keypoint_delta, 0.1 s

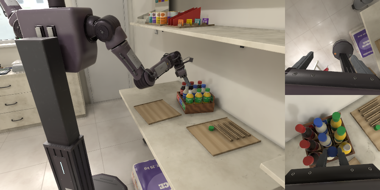R 299 459 1150, 47 88 -7, -15 1 -99, 29. L -568 141 1334, 0 100 0, 96 0 -27, 110. Base. Camera 647, -2 42 91, 100 4 0

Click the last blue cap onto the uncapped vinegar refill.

R496500513496500478507500534 L500500500 B500500500
